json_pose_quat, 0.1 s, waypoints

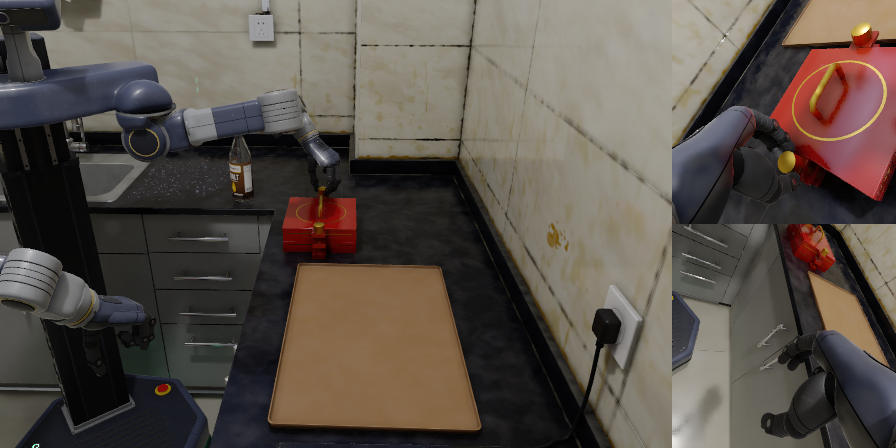R 509 -29 91, 0 0 -100, -34 94 0, 63, tips 15 8 124, 24 85 125, 7 85 125, -10 40 66, -21 39 60. L 146 645 90, 0 0 -100, -95 -32 0, 21, tips 14 -27 125, 24 -65 125, 6 -63 126, -10 -43 56, -22 -42 51. Base. Camera 1284 -181 684, -71 54 -45, 61 79 0
{"right": {"position": [0.509, -0.029, 0.091], "rotation": [0.002, 0.171, -0.985, 0.000], "gripper": 0.063, "thumb": [0.015, 0.008, 0.124], "index": [0.024, 0.085, 0.125], "middle": [0.007, 0.085, 0.125], "ring": [-0.010, 0.040, 0.066], "little": [-0.021, 0.039, 0.060]}, "left": {"position": [0.146, 0.645, 0.090], "rotation": [0.001, -0.813, 0.583, -0.002], "gripper": 0.021, "thumb": [0.014, -0.027, 0.125], "index": [0.024, -0.065, 0.125], "middle": [0.006, -0.063, 0.126], "ring": [-0.010, -0.043, 0.056], "little": [-0.022, -0.042, 0.051]}, "base": [0.000, 0.000, 0.000]}

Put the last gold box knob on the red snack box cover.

{"right": {"position": [0.510, -0.030, 0.091], "rotation": [-0.002, 0.171, -0.985, 0.000], "little": [-0.021, 0.039, 0.059]}, "left": {"position": [0.146, 0.644, 0.091], "rotation": [0.000, -0.959, 0.285, 0.002], "gripper": 0.029, "thumb": [0.015, -0.024, 0.125], "index": [0.024, -0.068, 0.125], "middle": [0.006, -0.068, 0.125], "ring": [-0.010, -0.041, 0.060], "little": [-0.021, -0.041, 0.053]}}
